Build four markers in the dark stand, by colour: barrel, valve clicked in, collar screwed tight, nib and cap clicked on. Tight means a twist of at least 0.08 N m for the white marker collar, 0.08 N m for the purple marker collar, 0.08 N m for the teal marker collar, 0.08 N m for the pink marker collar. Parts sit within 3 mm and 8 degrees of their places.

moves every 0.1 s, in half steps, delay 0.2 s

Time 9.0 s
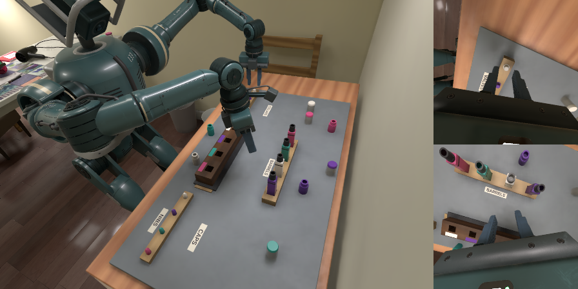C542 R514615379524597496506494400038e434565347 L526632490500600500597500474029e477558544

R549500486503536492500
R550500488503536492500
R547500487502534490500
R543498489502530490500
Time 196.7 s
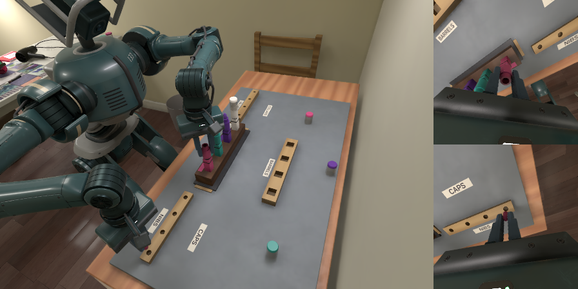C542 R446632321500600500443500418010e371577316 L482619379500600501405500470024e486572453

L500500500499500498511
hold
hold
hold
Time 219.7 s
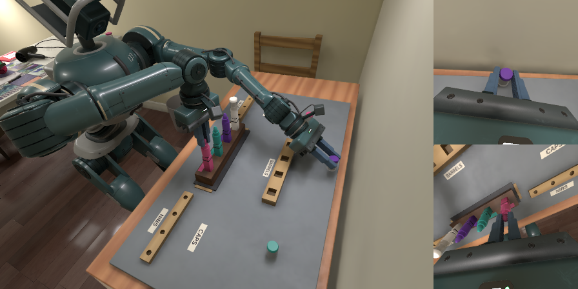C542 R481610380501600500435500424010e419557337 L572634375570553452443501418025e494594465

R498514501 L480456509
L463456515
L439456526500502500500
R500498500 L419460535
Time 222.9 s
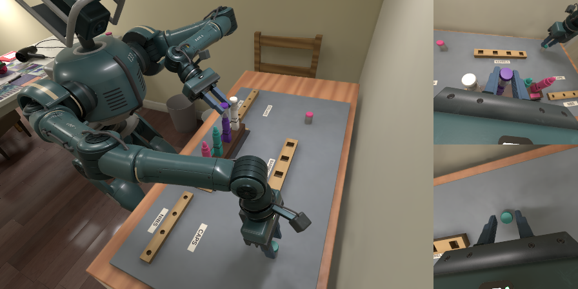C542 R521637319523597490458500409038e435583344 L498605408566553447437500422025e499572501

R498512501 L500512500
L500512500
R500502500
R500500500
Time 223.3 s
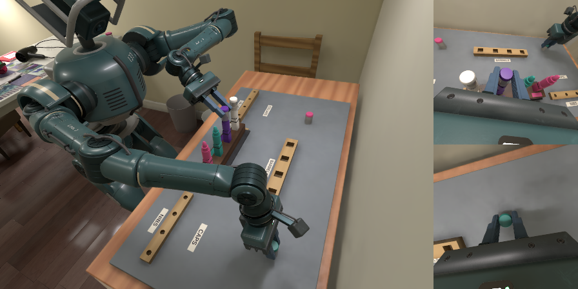C542 R520640319523597489458500409025e435584344 L498608408566553447437500422025e500573501

R500490500
R500478500
R502472499
R500474500
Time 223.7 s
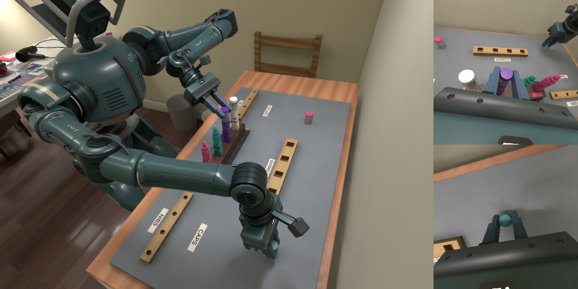C542 R520638319523597489458500409024e435583344 L498608407566553447437500422025e500574501

R500484500
hold
hold
hold
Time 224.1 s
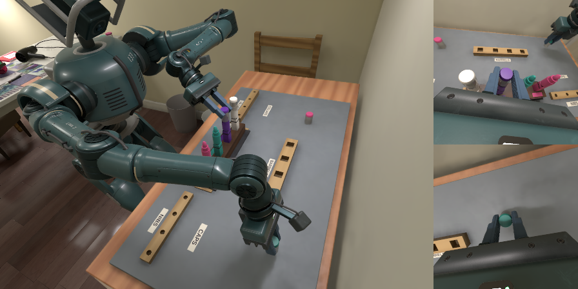C542 R520634319523597490458500409024e435582344 L498608407566553447437500422025e500573501

L498510501
L498518501
L500522500
L500526500
L500528500
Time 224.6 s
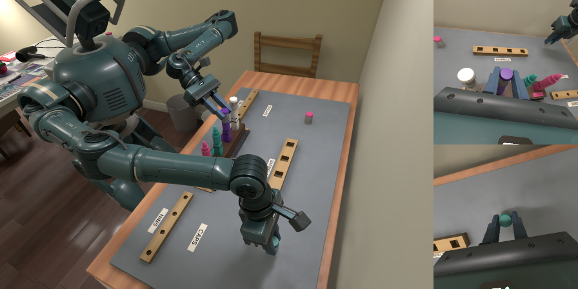C542 R520634319523597489458500409024e435582344 L498609408567552447437500422025e500575501

hold
L502516499
L502506499e498490501
L502496499
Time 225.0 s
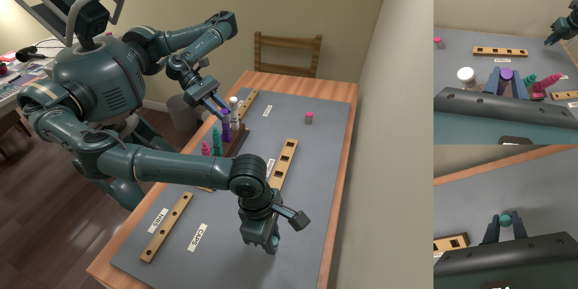C542 R520634319523597489458500409024e435582344 L497609408567551446438500422025e500575501

L500488500
L498486501
hold
hold
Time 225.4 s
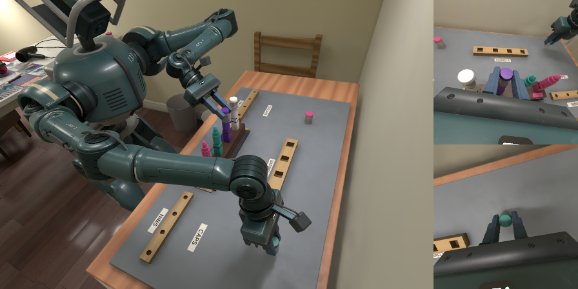C542 R520634319523597490458500409024e435582344 L498608407566553447437500422025e500573501

hold
R496492515 L498508501
R488484532 L498514501501500502513
R479472550500502500500e463462469 L498512501
R471464566500504500500
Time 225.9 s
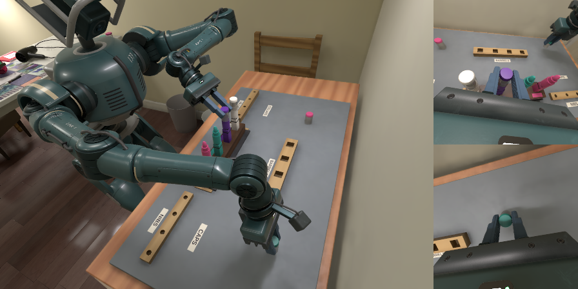C542 R520633321523597489458500409024e433580342 L498608407566553447437500422025e500573501

R467458577
R465456582500502500500 L501498502
R466456584500502500500 L500482500
R464456585501502502500 L500466500500500500505
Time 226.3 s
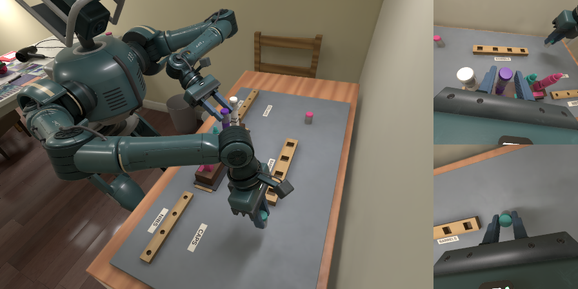C542 R514626335524596488456500410024e425570336 L498610408566553447437500422038e500573501

R465454587501504502500 L505456502
R465454587 L516458506504496503500
R465454587 L546474518507490510500
R466454584503502501500 L573500530512484516500
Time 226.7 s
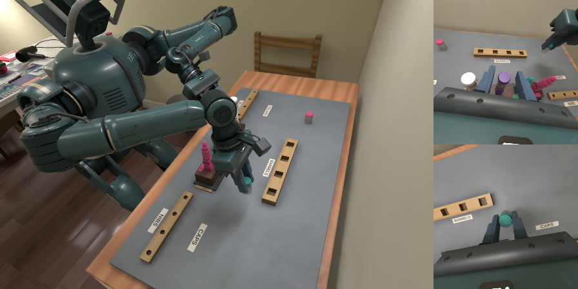C542 R506616353523596488454500411024e422563336 L498602408566554447438500422043e499569503

R468456583501504502500 L590524537515480522500
R467456586500504500500e504458527 L596540539514478525500
R466456584 L596546541514478525500
R464458585500502500500 L595546542514478525500
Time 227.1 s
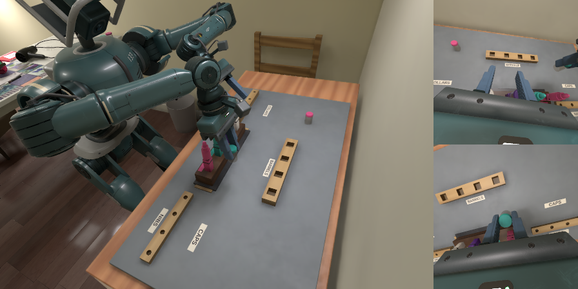C542 R500608369523597488452500412024e422558339 L512602413564564459446500416043e498570508

R467468581 L594546540512478525500
R471480575501502502500 L593548538509478524500
R478504552501502502500 L593548538507478525500
R490518527 L592546537507478525500
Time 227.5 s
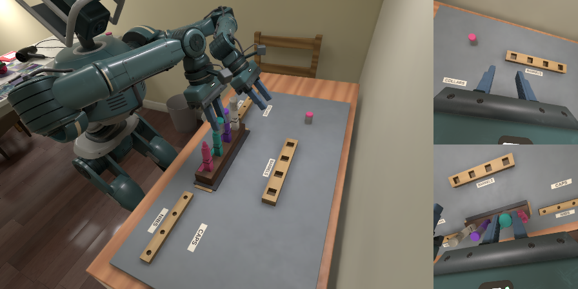C542 R492599389523596487451500413024e424548347 L535614423555581477462500407043e499575510

R497518508 L592544537507478525500
L592544537507478525500
L587542535505478524500
L579538532506480522500
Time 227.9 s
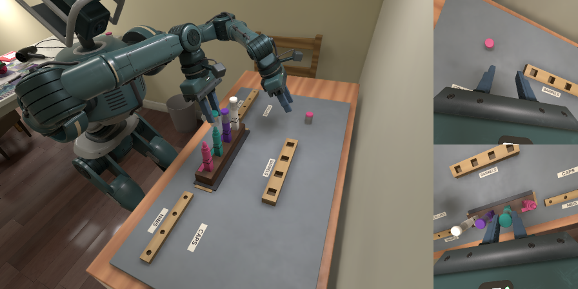C542 R489601394522597487450500413024e425549348 L552622430543590488476499403043e500578506

L560532525506486517500
L538524515502490510500
L519514507502494504500
R500500500
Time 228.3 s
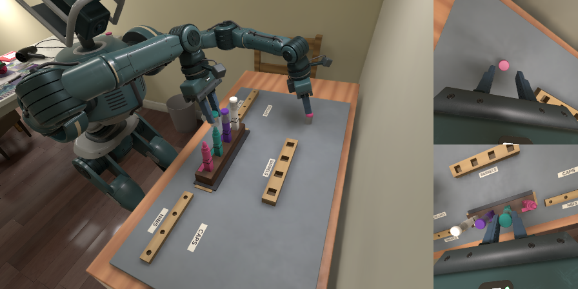C542 R489601394522597487450500413024e425549348 L568631437528596497489500401043e501582493

hold
hold
R500510500 L499508498500500500495
R497518499 L498518496
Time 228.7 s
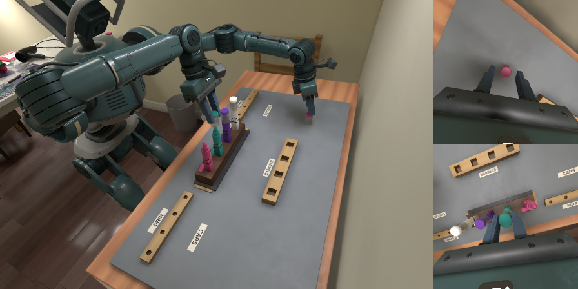C542 R489601394522597487450500413024e425549348 L570633438526597498492501400043e501583489

R497524499 L500528496
R498522501 L499532498
R500520500 L500530500
R500514500 L501524502500500500476
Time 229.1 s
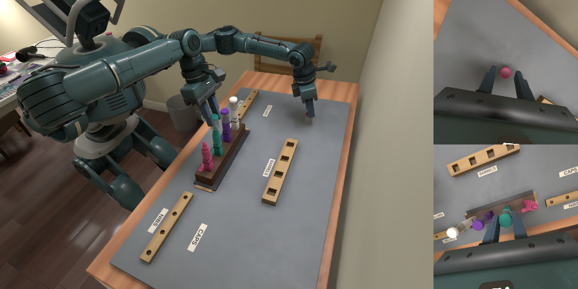C542 R489605394522597487450500413024e426550347 L570637437526597498492501400038e501586489

R500512500
R500512500 L500504500
hold
L500498500
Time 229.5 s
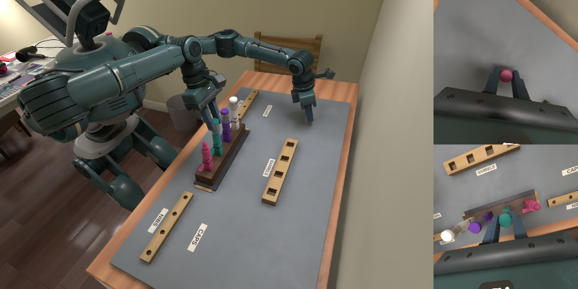C542 R489608394522597487450500413024e426552347 L570641437526597498492501400025e501587489

Re501500502 L500488500e501486502
L500478500
L500472500
L500474500
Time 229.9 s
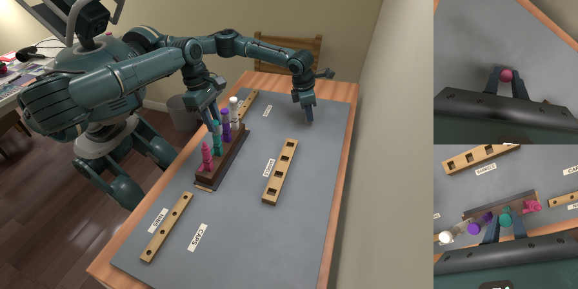C542 R489609394522597487450500413024e426552347 L570639437526597498492501400024e501585489

L500484500
hold
L500500500
hold
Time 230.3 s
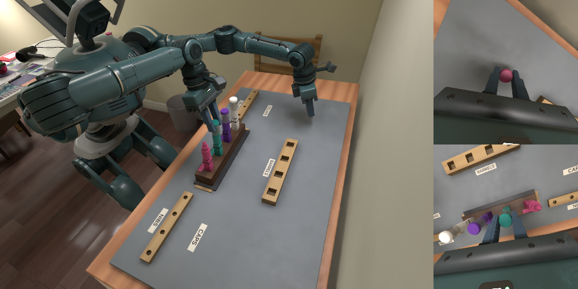C542 R489609394522597487450500413024e426552347 L570635437526597498492500400024e501584489

R500502500
R500508500
R500514500
R500518500
R500520500
R499528498
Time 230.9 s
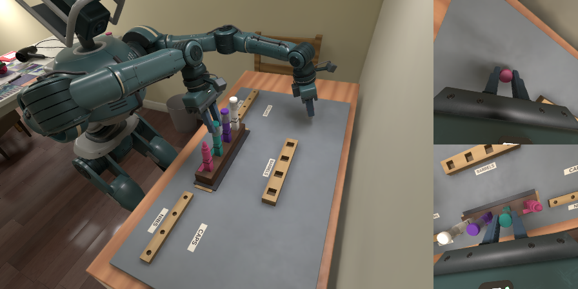C542 R489610394522597487450500413024e426552346 L570635437526597498492500400024e501584489

R499532498
R499534498
R499532498
R499522498
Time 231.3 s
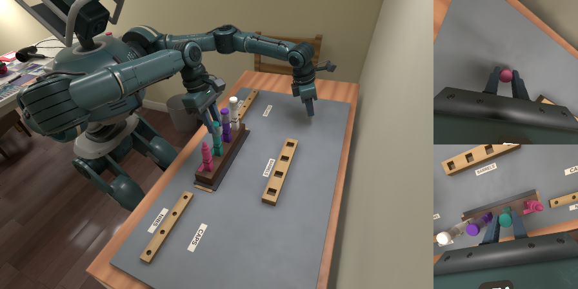C542 R489610395524596487450500413024e426552346 L570635437526597498492500400024e501584489

R499510498
R499498498
R499488498
R500486500
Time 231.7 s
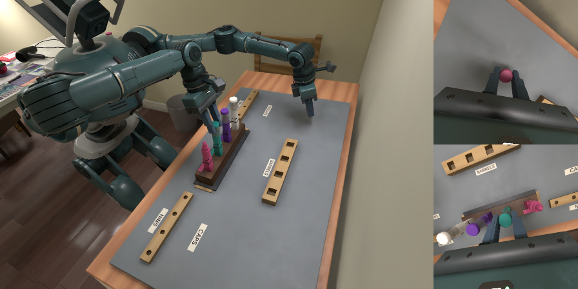C542 R489610394523596487450500413024e426553346 L570635437526597498492501400024e501584489

hold
hold
hold
R498506501
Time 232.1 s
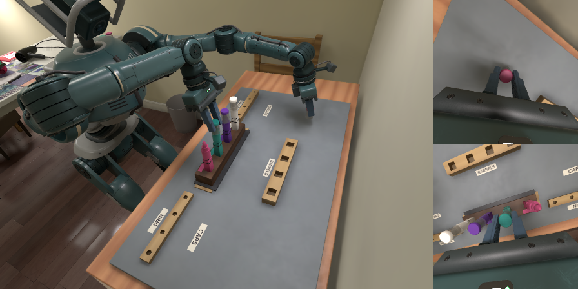C542 R489608394522597487450500413024e426552346 L570635437526597498492501400024e501584489

R498514501500500500513 L497500499
L484492490500504500500
L468484479500506500500
R500500500 L446470464500510500500
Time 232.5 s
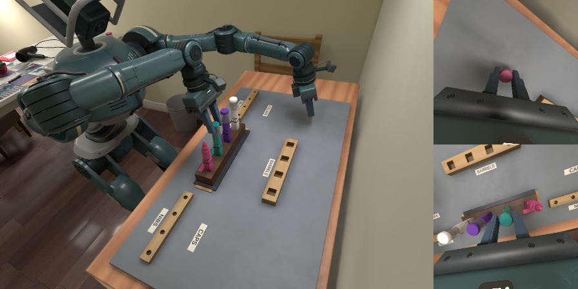C542 R489610394523597487450500413037e426553346 L569635436526597498491501400024e501584490

R500498500 L429462451500514500500
R500484500 L419456445500518500500
R499466498e491482504 L417456444500518500500e497472499
R497456493500500500503e486478502 L414456443501518502500e496470491
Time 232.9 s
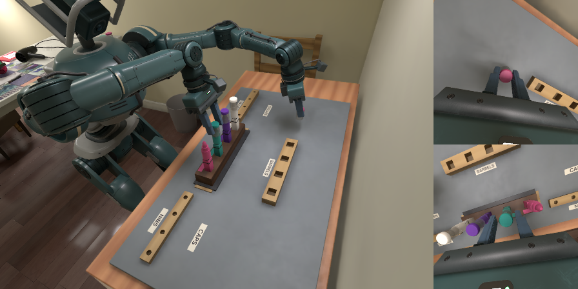C542 R489609394522597487450500413037e426552346 L555627427526596496481501402024e501580493

R491456485501500502500 L414454443501518502500e494470483
R474472459503500505500 L412454439499518503500
R458490433505500506500 L413456441499516503500
R446500417506500508500 L413454441500518500500
